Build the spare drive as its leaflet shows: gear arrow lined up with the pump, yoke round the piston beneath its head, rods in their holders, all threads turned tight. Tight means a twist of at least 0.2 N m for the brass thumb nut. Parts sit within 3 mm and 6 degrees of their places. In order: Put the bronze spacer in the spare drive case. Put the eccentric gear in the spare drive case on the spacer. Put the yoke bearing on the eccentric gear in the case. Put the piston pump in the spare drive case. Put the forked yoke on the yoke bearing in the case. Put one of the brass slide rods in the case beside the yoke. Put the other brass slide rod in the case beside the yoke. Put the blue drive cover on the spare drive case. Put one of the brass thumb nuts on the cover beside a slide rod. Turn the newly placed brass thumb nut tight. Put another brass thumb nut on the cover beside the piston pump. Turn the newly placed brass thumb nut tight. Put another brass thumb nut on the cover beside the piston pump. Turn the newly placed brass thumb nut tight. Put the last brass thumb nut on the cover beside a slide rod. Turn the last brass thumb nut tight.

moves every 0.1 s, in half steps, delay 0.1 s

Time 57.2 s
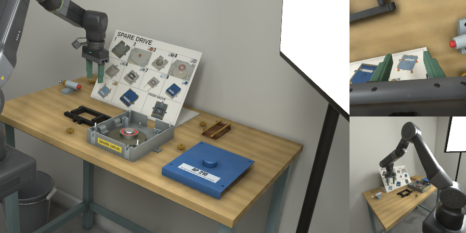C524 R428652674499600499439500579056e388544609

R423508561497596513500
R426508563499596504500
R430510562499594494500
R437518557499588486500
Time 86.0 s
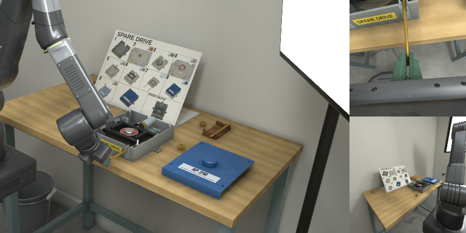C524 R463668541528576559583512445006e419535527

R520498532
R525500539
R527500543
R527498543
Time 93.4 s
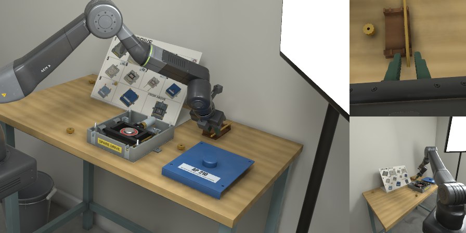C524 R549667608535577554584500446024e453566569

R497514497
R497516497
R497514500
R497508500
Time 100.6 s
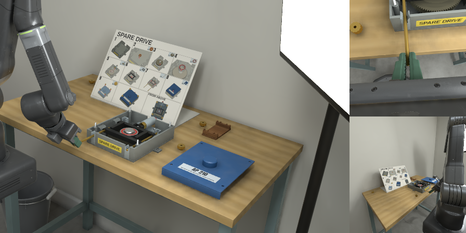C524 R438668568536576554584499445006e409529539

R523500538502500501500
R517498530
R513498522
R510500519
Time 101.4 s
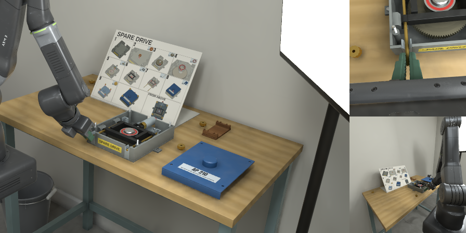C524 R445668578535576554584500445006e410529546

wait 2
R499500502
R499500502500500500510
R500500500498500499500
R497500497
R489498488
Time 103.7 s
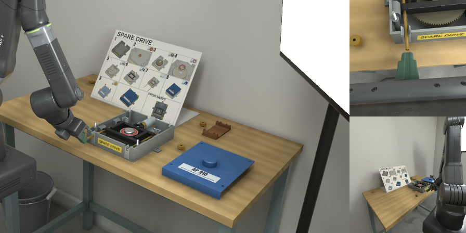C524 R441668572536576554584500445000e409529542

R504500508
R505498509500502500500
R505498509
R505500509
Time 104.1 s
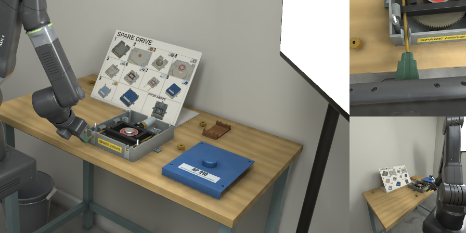C524 R442668574536576554583500445000e409529543

R505500509
R505500509
R505500509
R505500509
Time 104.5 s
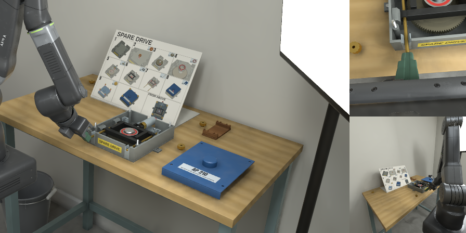C524 R443668576536576554583500445000e410529545

R504498511
R504498511
R505500509
R505500509
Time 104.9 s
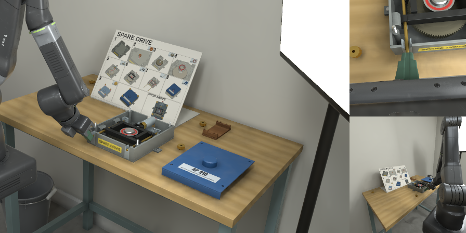C524 R444668578536576554583500445000e410529546

R504500508
hold
hold
R494478495
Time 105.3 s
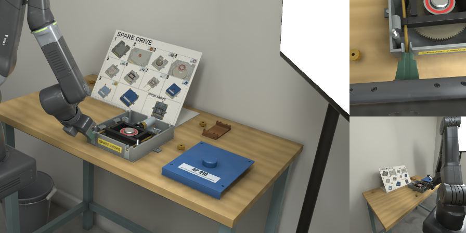C524 R445668579536576554583500445000e410529547

R495456488497498500500
R516430484498496499500
R548418486501494498500
R583436478503492500500
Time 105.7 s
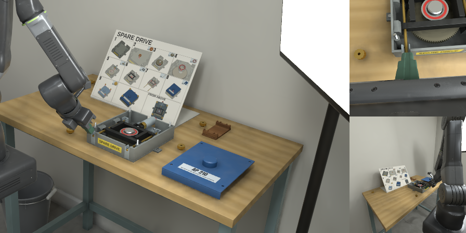C524 R448656576535576554584499447000e391523547

R608464473503490500540
R622486469501488498540
R622494469501488498540
R622498469501488498540
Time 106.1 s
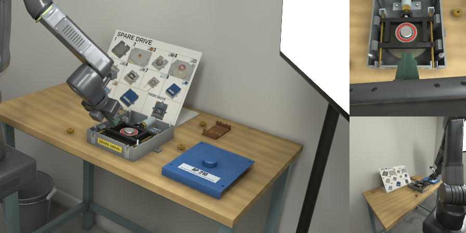C524 R471649570531575558589500454000e405527545

R621500471503488497540
R619500469504488498540
R619500469504488498526
R621500468503488497500
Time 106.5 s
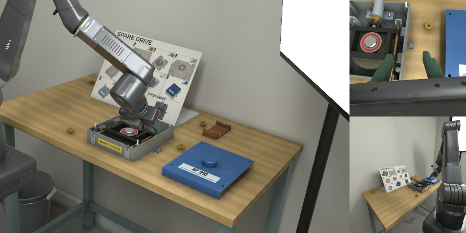C524 R499649563525574563593501463070e425537541

R619498469503488497500
R618500471504490498500
R615506471504490498500
R606520473503490497500
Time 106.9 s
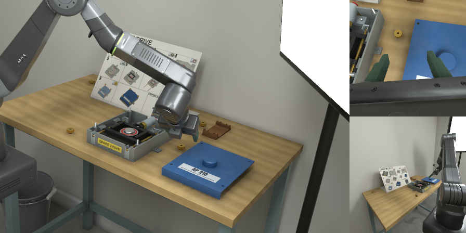C524 R525650556519572567596501472070e444552536

R589536478503492497500
R553546487501496498500
R517546496
R500526500
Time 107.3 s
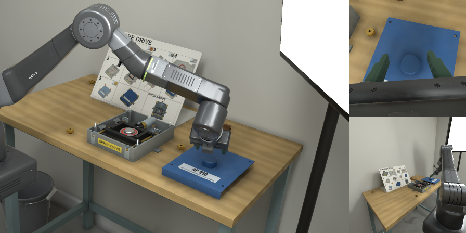C524 R541658552516571568597501477070e455566534

hold
R497500500
hold
hold
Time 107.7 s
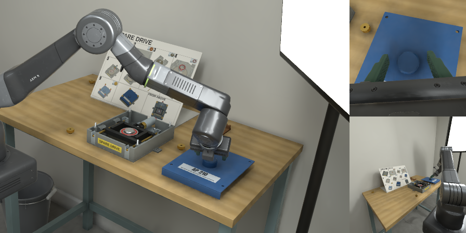C524 R541661552516571568597500477070e456567534

hold
R497496500
hold
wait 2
R496510499501498498500
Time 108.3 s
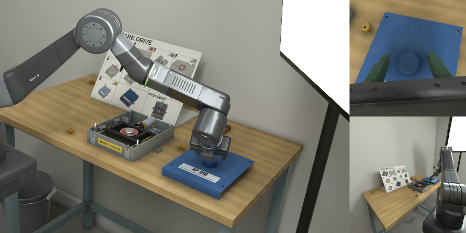C524 R541660552516571568597500477070e455567534

R496522499
R497526497
R497520500
R497508500
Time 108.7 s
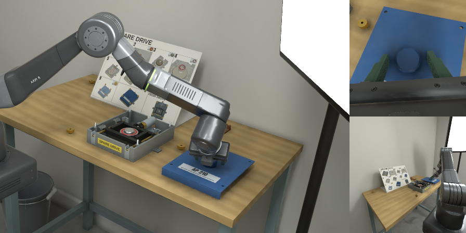C524 R541666552516571569597500477070e457569533

hold
R497498500500500500460
R497500500500500500460
R497500500500500500460
hold
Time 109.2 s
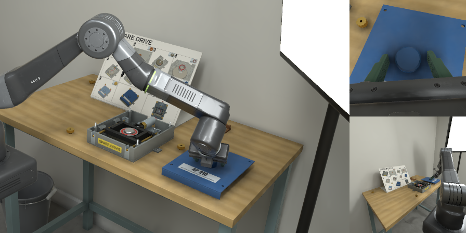C524 R541666552516571569597500477067e457570533

R497498500500500500460
R497498500500500500460
R497498500500500500490
R497498500500500500490
R497498500500500500490
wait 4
R498474499
R497446500
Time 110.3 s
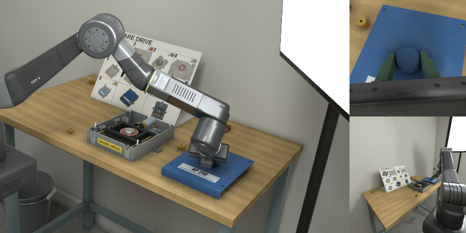C524 R541666552516571569597500477045e457569533

R489414507500502500500
R473398517
R444406536
R417430553
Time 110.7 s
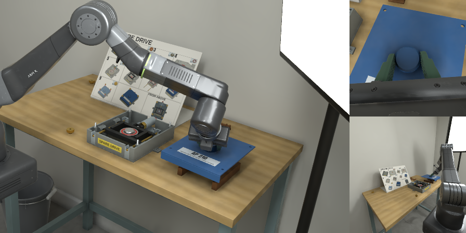C524 R537647555517571569597500476045e446555536

R402456564
R398474566
R394488568
R393494569
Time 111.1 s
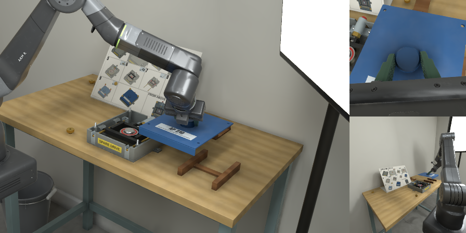C524 R516639569517571569597500476045e429540543

R393496569
R395496569
R398502566
R403512563
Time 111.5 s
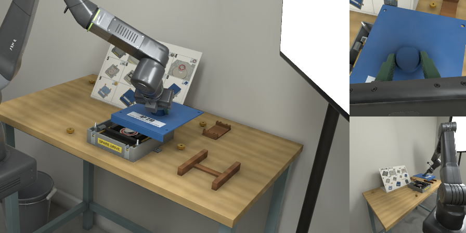C524 R493639584517571569597500476045e414531549

R418532551
R435550540
R464554522
R486548507
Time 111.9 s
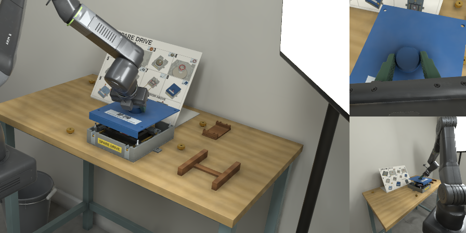C524 R477648594517571569597500476045e412530553

R497528500
hold
hold
hold
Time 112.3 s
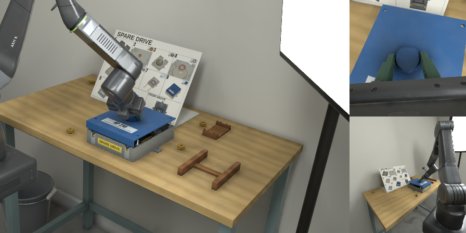C524 R476653595516571569597500476045e415532553

R498498499
R498502499501498498500
R498506499
R497508500501500498500
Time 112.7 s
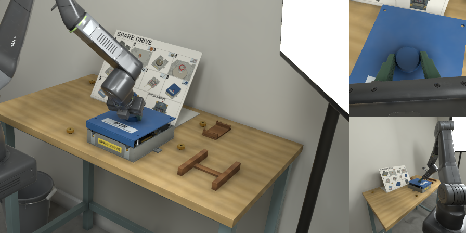C524 R476654595516570569597500477045e417533553

R497508500
R497508500
R498508499
R498510499
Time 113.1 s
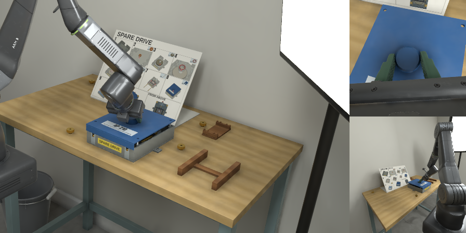C524 R476656595517570569597499477045e419534553

R497510500
R497508500
R497506500
R496508499
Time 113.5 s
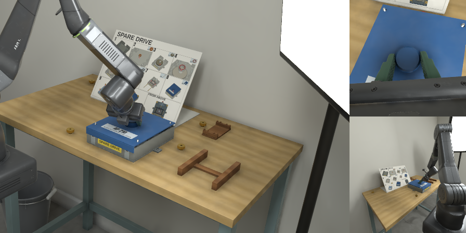C524 R476659595517570569597499477045e421535554

R496508499
R498504499
hold
hold
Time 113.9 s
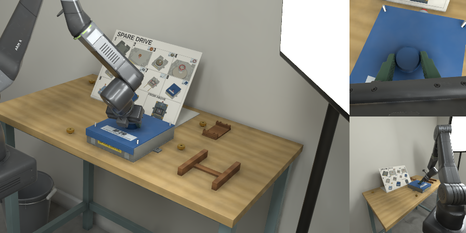C524 R476660595517570569597500477045e422535554

R497498500500500500500
hold
hold
hold
R499500502500500500517
R499502502
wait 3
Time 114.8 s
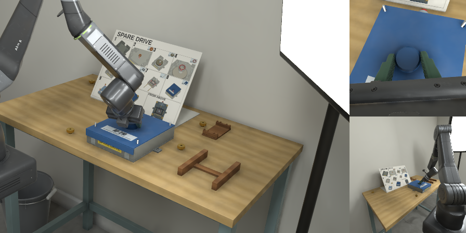C524 R476660595516570570597500477062e422536554

R497500500498500499500
hold
hold
R497476500499498502500
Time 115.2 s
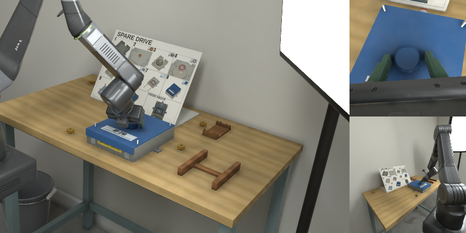C524 R476660595517570569597500477062e422536554

R492454501497490500500
R471448504492460501500
R452460504484426500484
R445476504481408497500
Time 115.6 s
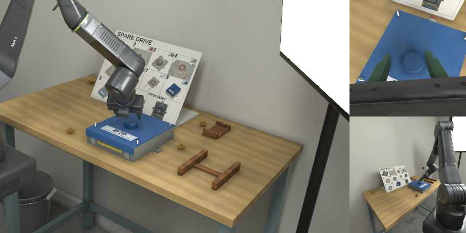C524 R471651595496575566600499507062e416532555

R443492502481404495500
R446500499478404489500
R450504495471406481500
R460506492467412467500
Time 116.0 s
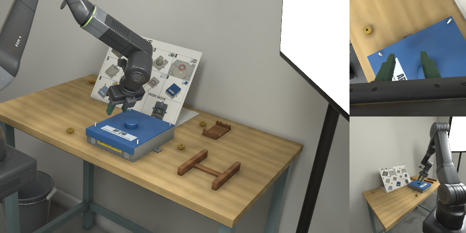C524 R460650594465586536571499571046e415533563

R468506492467418455500
R471502494474418447500
R473500498484416447500
R469500503495412459500
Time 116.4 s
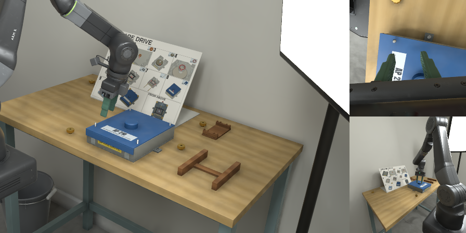C524 R454651593489599502514499599046e399528568

R464500506499406476500
R460498508500402487500
R458498507501402496500
R455498507500402500500
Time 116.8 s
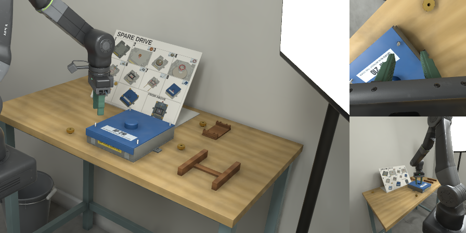C524 R445651595501600500444501583046e389525565

R457500508497400503500
R456500505493400505500
R458498504489402507500
R456500505489402504500
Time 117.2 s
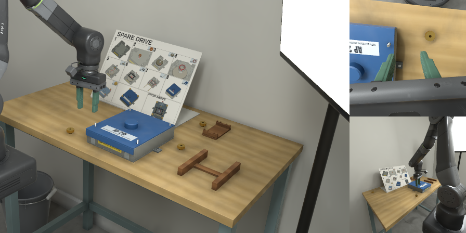C524 R436651596499600495402500521046e385524565

R458504507493402502500
R457512508502402501500
R458526509507404504500
R465552507510420506500
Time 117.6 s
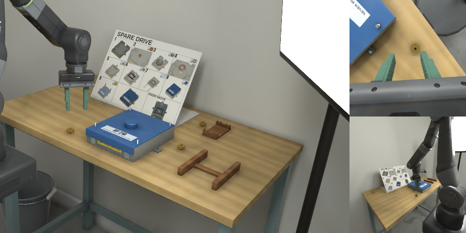C524 R427654598503600495414500449046e381523565

R474574507509442508500
R486570504505468504500
R494554501
R497528497
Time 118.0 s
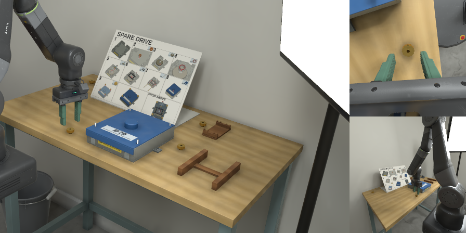C524 R423669599500600499432499427046e388527577

R498508499
hold
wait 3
R501500498
hold
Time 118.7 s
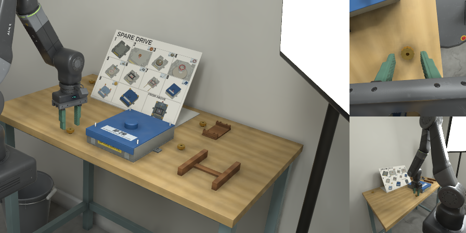C524 R423670599500600499431499427046e389528578

hold
hold
R500510500502500501500
R500518497
R500520497
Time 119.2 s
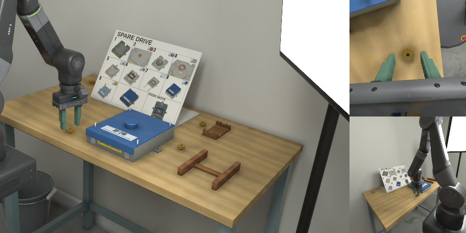C524 R423671599499600500431499427046e391529580

R498516499
R500510500
hold
hold
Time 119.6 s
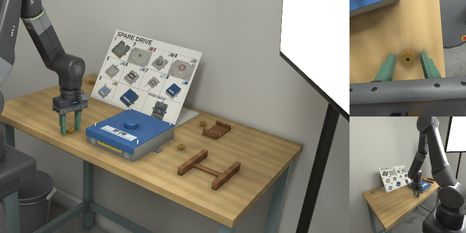C524 R423674599499600500431499427046e393530582

R498498499501500498460
R498498499501500498460
R498500499500500500460
R500500500500500500462
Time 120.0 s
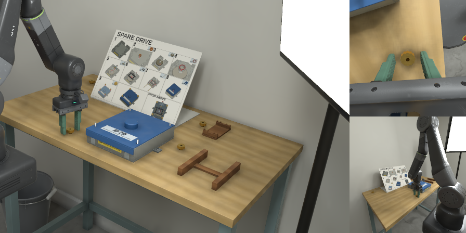C524 R423674599500600500431500427028e392530582

hold
hold
R498500499
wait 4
R498478499
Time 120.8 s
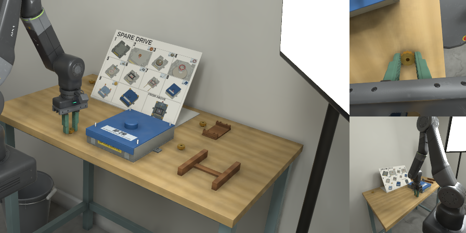C524 R423674599500600500431500427025e392530582

R501454498499498502500
R507426495500490500500
R518410491500476500500
R535422483500450500500
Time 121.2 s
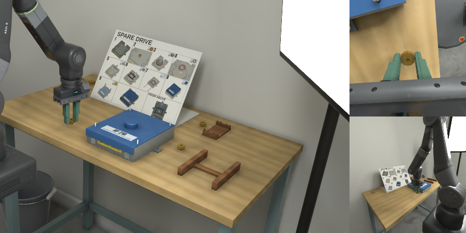C524 R425659598500600500438500421025e384524567

R553450477500428500500
R560476475500418500500
R560492475500416500500
R557500475498418499500
